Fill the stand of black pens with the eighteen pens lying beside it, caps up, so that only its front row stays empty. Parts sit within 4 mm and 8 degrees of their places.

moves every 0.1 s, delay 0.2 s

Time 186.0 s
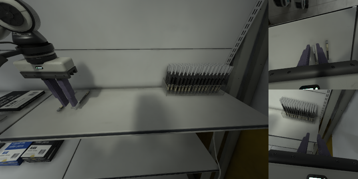C531 R617516293494567574600500509030e634535206 L437559322500599511400500501024e377518279 E513531

L501517501500499500500
L501518501
L500515500
L500510500
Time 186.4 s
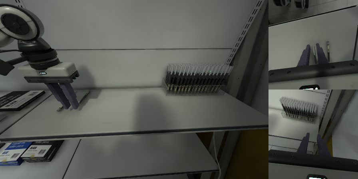C531 R617516293494567574600500509030e634535206 L437563322500599510400500500024e376518278 E513531

L500506500
hold
hold
L500501500500500500476
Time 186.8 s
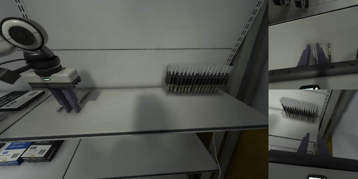C531 R617516293494567574600500509030e634535206 L437567323500599511400500500024e375520278 E513531

hold
hold
hold
hold
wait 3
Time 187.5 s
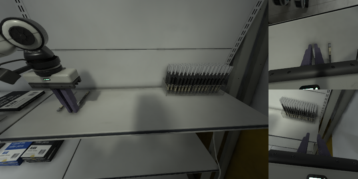C531 R617516293494567574600500509030e634535206 L437567323499599511400499500010e375520278 E513531

hold
L500492501501499499500
L503481502504498498500
L517472505513494493500
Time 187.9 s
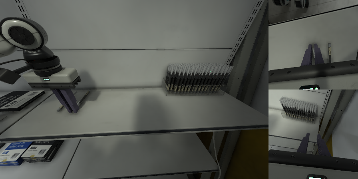C531 R617516293494567574600500509030e634535206 L437567323500599511400500500010e375520278 E513531

L532467508521489488500
L545467509522488484500e501488494
L554469509520490481500e506484498
L560471509517492479500e509484503
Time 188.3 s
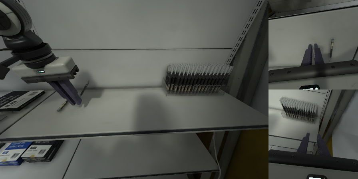C531 R617516293494567574600500509030e634535206 L444556325508595529401511491010e375518277 E513531

L562472508514494477500e512484507
L563473507510496475500e514485509
L564474506507496474500e516485511
L564476506504497473500e518487513
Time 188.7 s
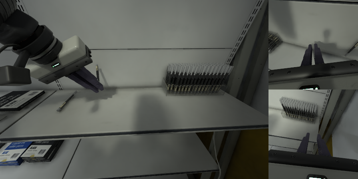C531 R617516293494567574600500509030e634535206 L469543328528579555411543484010e379510278 E513531

L563476505501497472500e519490516
L561477505496497470500e520492517
L559478505493497469500e521494518
L556479506489496468500e522498520
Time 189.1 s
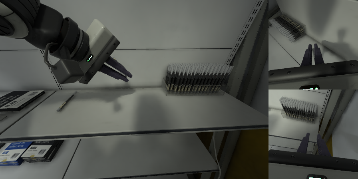C531 R617516293494567574600500509030e634535206 L497532331552559562435574483010e388504284 E513531

L552481506485495467500e524502523
L546482507482493467500e524506524
L541484507479492467500e526510525
L535487509477490468500
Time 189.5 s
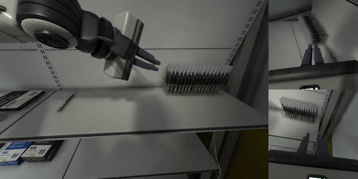C531 R617516293494567574600500509030e634535206 L522523333571540558477591466010e399502292 E513531

L530489510475488469500
L524492511473486470500
L518495513471485472500
L513498515470483474500e528510514
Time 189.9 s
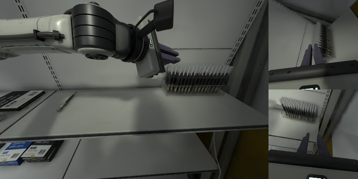C531 R617516293494567574600500509030e634535206 L538517336577524559526573437010e411507303 E513531

L509502517470482476500e528506510
L505505517473483480500
L501507516477485484500
L499506513484489490500
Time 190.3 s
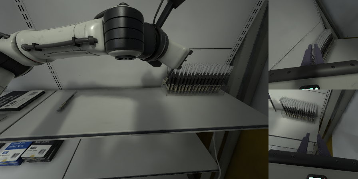C531 R617516293494567574600500509030e634535206 L544516343570522568564523426010e423512310 E513531

L499505508490493494500
L500503503
hold
L500500501500500500500
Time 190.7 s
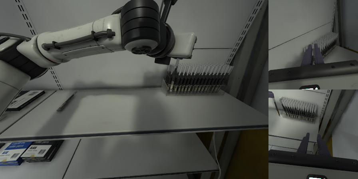C531 R617516293494567574600500509030e634535206 L544519348562529572577492437010e429514312 E513531

hold
hold
L496496499505499494500
L492492499511498487500
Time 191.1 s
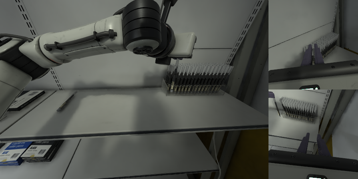C531 R617516293494567574600500509030e634535206 L544519349562530573577491437010e430514312 E513531

L491493499513498485500
L492495498513498485500
L493498498514498484500
L493499500513498485500e498528506
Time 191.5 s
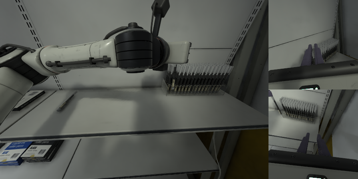C531 R617516293494567574600500509030e634535206 L542516348563511577577488438010e426520314 E513531

L497502507508499491500e499517503
L501504515503500497500
L502505512
L500505504
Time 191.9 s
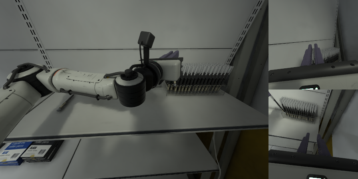C531 R617516293494567574600500509030e634535206 L539516349561485578576483437010e425531316 E513531

L498503500
L498502499
L500501500499500503500
L504500502498500506500
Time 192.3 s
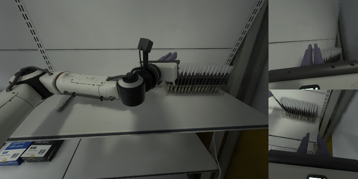C531 R617516293494567574600500509030e634535206 L539518352561485577576483437010e424533316 E513531

L513500505496500511500
L520501507495500515500
L521505505496500516500
L517509502497500514500e517478496
